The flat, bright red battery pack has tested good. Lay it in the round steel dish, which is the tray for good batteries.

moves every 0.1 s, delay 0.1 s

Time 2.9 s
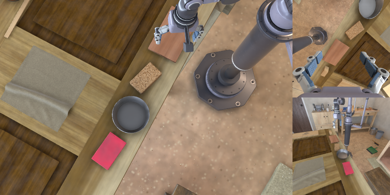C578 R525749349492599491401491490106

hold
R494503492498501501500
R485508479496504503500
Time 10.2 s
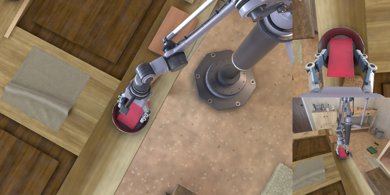C578 R489794298479591465417502556083

hold
R502488501
R503476503499500501503
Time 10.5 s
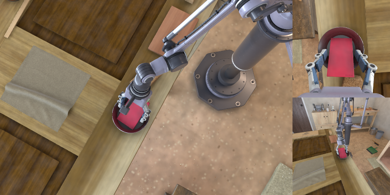C578 R489793298479591465417502556083

R504467506496500504500
R506461510491500506521
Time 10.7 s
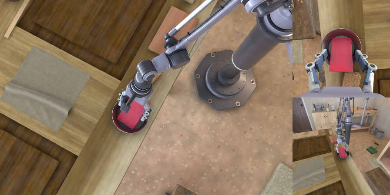C578 R490787299478591464417502556085

R509460514488500508500
R511462516487500509510
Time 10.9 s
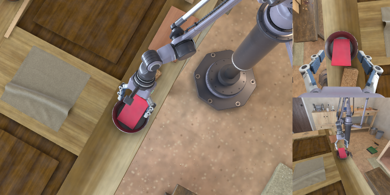C578 R492778302473586457417502556104

R512469517488501509500
R511477517490501507500
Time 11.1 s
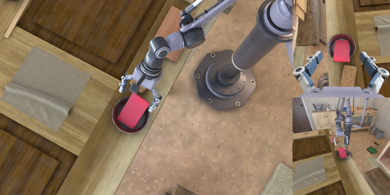C578 R494770306468580450417502556105

R507488510494500504500
R502496503
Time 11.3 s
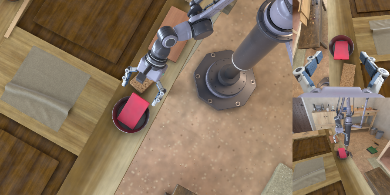C578 R496766309464575445417501556105

R500500500499500500500
hold
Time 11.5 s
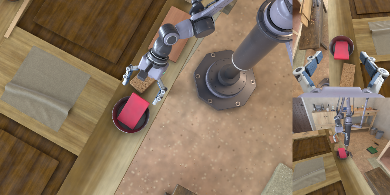C578 R497766309464574444417501556105

hold
hold
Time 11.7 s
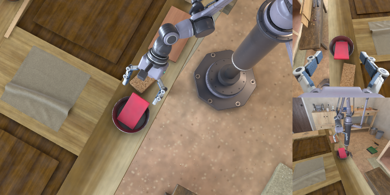C578 R497766309464574444417502556105

hold
hold
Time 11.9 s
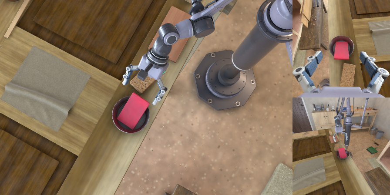C578 R497766309464574444417502556105

hold
hold
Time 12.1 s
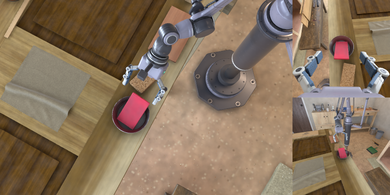C578 R497766309464574444417502556105

hold
hold
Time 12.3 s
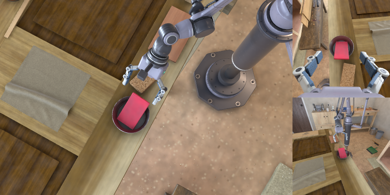C578 R497766309464574444417502556105

done
